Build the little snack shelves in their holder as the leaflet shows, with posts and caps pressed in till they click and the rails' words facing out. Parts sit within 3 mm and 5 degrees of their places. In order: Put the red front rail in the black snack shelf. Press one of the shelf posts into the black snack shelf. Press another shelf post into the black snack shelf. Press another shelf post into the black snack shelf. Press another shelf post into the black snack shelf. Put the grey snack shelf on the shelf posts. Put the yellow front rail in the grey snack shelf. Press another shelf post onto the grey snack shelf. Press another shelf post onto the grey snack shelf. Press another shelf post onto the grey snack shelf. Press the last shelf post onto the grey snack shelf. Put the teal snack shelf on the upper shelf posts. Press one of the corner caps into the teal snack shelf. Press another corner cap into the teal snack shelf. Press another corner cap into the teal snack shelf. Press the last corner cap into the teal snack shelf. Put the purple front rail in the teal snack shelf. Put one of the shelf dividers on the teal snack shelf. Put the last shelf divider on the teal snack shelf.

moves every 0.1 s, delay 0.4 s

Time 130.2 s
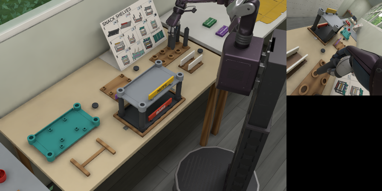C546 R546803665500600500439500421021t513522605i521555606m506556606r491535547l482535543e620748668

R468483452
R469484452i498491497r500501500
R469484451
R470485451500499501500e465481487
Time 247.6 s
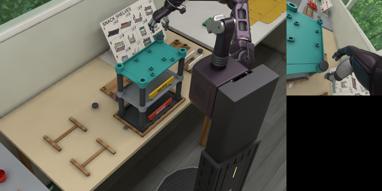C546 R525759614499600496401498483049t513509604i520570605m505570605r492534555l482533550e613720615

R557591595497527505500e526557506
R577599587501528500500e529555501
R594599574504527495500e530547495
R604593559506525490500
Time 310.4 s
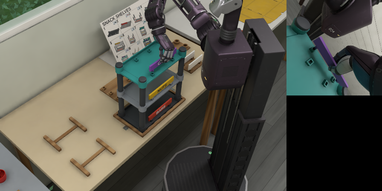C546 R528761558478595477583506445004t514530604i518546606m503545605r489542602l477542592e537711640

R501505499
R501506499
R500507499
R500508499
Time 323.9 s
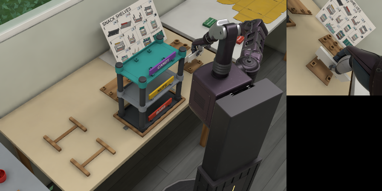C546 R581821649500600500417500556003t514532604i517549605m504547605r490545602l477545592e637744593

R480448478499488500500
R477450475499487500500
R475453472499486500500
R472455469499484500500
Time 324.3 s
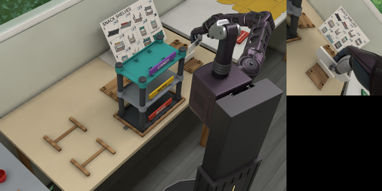C546 R576800643500600500411500546003t514532604i517549605m504547605r490545602l477545592e641732590

R470458467500483500500
R469461465500482500500t499511496i500492497m500497499
R468464463499481500500
R467468462499480500500
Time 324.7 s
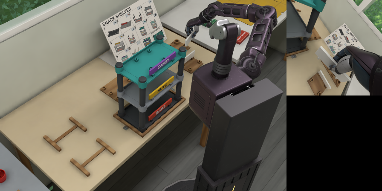C546 R567781633500600499404500529003t514532604i517549605m504547605r490545602l477545592e641725589

R466471462499479500500
R467475462499479501500
R467478462499480501500
R467481461500479500500
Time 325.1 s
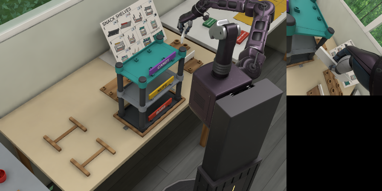C546 R554767619500600499400500503003t513532604i518549605m504547605r490545602l477545592e635719589

R467484461500480500500
R467486461499480500500
R467488460499480501500
R467491459499479500500
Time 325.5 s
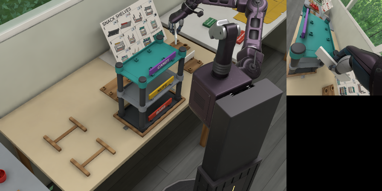C546 R541758605500600498403500475003t513532604i518549605m504547605r490545602l477545592e625715590

R466493458500479500500
R464496457500480500500
R463499455499480501500
R463503455499480501500
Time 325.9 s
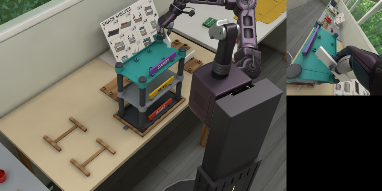C546 R529753590501600498414500449003t513532604i518549605m504547605r490545602l477545592e612713591

R466506457500481500500
R472508464500483500500
R481509474500486501500
R490508486499491501500
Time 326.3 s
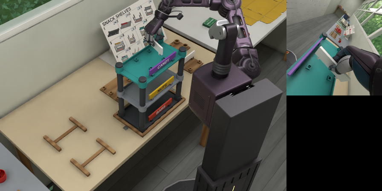C546 R515753573501600497431499428003t513532604i518549605m504547605r490545602l477545592e594713590

R496506494500494500500
R499503498
R500502498500499500500
R500501498
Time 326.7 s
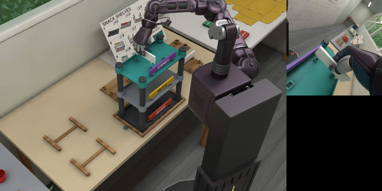C546 R506756562501600497447499415003t513532604i518549605m504547605r490545602l477545592e581716587

R500501498
hold
hold
hold
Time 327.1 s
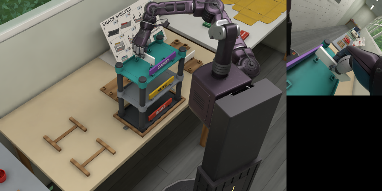C546 R506758562502600497449498414003t513532604i518549605m504547605r490545602l477545592e580717587

R500501499500500501500
R500502499
R501503499499501501500
R501504499499501501500
R501504499
R500505499
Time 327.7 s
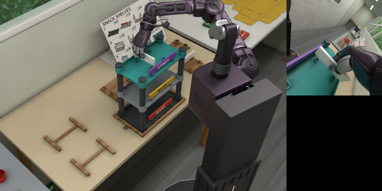C546 R506758562501600497449498414003t513532604i518549605m504547605r490545602l477545592e581717588

R500505499
R499507499t498511496r500499500
R500508499
R500509498
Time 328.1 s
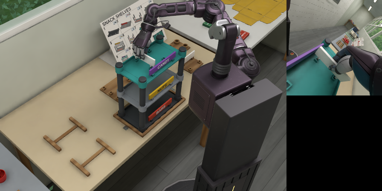C546 R506760562500600496448496415003t513532604i518549605m504547605r490545602l477545592e582718589

hold
hold
hold
Rt499505499i500496499m500499500
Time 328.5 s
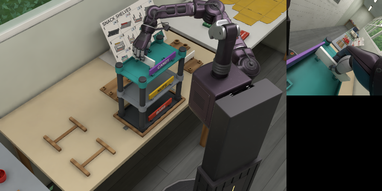C546 R506763562500600496448497415004t513532604i518549605m504547605r489545603l477545592e582720589

Rt501500500i500499500m500499500r500499500
Rt500498500i500502500m500502500r500502500l500502500
Rt500496500i500504500m500504500r500504500l500505500
R500501499t499494500i500506500m500507500r500510500l500511500
Ri500505500m500505500r500507499l500509500
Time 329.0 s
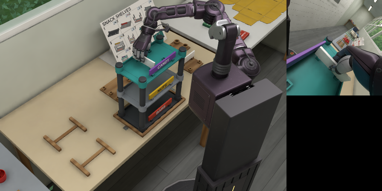C546 R506763562500600496448496415005t513531605i518549605m504547605r489545603l477545592e582720589

Ri500501500r500506500l500506500
Rr500502500
R500497498r500501500
R500492498
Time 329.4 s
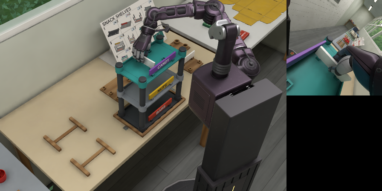C546 R506764562500600496448496415016t513526605i518555605m504553605r489553602l477554592e582720589

R499484499500501500500t500498500i500503500m500503500r500503500l500503500
R497476499500503500500
R493471501500507500500i500502500r500502500
R487469502500511500500
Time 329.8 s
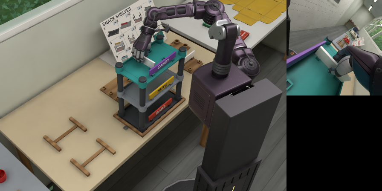C546 R506763562500600496448497415017t512524605i518554605m504554605r489554602l477556592e582719589

R483471503500513500500
R482474503501513500500
R484479503501511500500
R488485502500507501500
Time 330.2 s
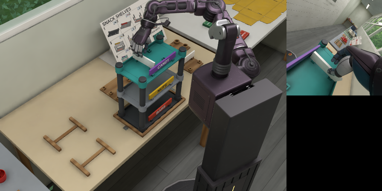C546 R504752563500600496441496419022t512523605i518557605m504557605r489557602l477558592e581714587

R493491501500504501500
hold
R499498499
hold
